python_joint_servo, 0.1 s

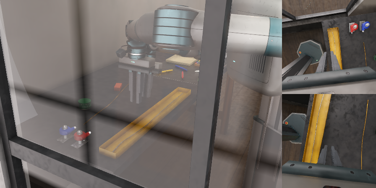R joints -41 48 42 134 -113 97 -28, 270 -512 82, 11 10 -99, 65 -76 -1, 16. L joints 97 -13 -100 91 -84 78 -41, 443 -223 203, 1 0 -100, 59 -81 1, 16. Torso joints 821. Camera 836 731 654, -37 -85 -39, -92 39 1
right.servo_j([-0.717, 0.836, 0.727, 2.332, -1.976, 1.701, -0.490])
right.gripper.move(0.016)
left.servo_j([1.689, -0.228, -1.751, 1.582, -1.468, 1.359, -0.716])
left.gripper.move(0.016)
torso.move(0.821)

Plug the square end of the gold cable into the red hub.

right.servo_j([-0.551, 0.915, 0.580, 2.226, -1.951, 1.623, -0.476])
left.servo_j([1.699, -0.229, -1.739, 1.589, -1.451, 1.371, -0.710])
